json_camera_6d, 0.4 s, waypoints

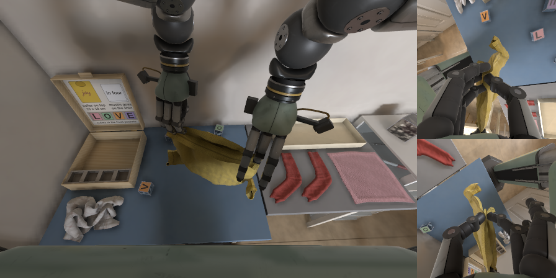R 118 39 371, -9 79 61, -39 53 -75, 1, tips 0 -11 144, 23 77 145, 0 8 145, -23 78 145. L -86 -35 427, -9 79 61, 38 -53 75, 0, tips 0 5 143, 23 -2 144, 0 -13 148, -23 -3 145. Base. Head 0 52. Camera 1508, 0 -61 -79
{"right": {"position": [0.118, 0.039, 0.371], "rotation": [0.915, 0.306, -0.263, -0.393, 0.532, -0.750], "gripper": 0.001, "thumb": [0.000, -0.011, 0.144], "index": [0.023, 0.077, 0.145], "middle": [0.000, 0.008, 0.145], "ring": [-0.023, 0.078, 0.145]}, "left": {"position": [-0.086, -0.035, 0.427], "rotation": [-0.919, -0.304, 0.252, 0.384, -0.534, 0.753], "gripper": 0.000, "thumb": [0.000, 0.005, 0.143], "index": [0.023, -0.002, 0.144], "middle": [0.000, -0.013, 0.148], "ring": [-0.023, -0.003, 0.145]}, "base": [0.000, 0.000, 0.000], "head": [0.000, 0.909]}

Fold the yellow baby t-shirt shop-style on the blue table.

{"right": {"position": [0.117, 0.038, 0.371], "rotation": [0.975, 0.156, -0.158, -0.215, 0.485, -0.848], "gripper": 0.000, "thumb": [0.000, -0.002, 0.140], "index": [0.023, 0.077, 0.145], "middle": [0.000, -0.006, 0.139], "ring": [-0.023, 0.078, 0.145]}, "left": {"position": [-0.097, -0.005, 0.403], "rotation": [-0.976, -0.157, 0.148, 0.207, -0.486, 0.849], "gripper": 0.000, "thumb": [0.000, -0.002, 0.140], "index": [0.023, -0.003, 0.144], "middle": [0.000, -0.002, 0.144], "ring": [-0.023, -0.002, 0.144]}, "base": [0.000, 0.000, 0.000], "head": [0.000, 0.910]}
